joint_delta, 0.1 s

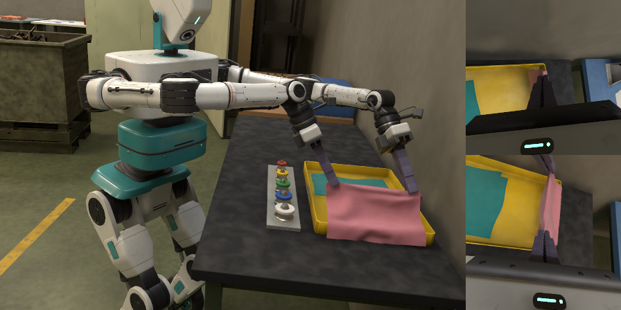R joints 99 0 -95 72 -107 68 40, 600 109 129, 51 20 -84, 57 -81 16, 3. L joints 86 30 -75 51 -98 58 -120, 766 232 126, 59 -26 -77, 47 -66 58, 3. Torso joints 282. Base. Camera 1013 -828 567, -59 72 -36, 76 65 7

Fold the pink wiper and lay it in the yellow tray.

R471485492507478473535503 L485516496496513520465497 B500500500
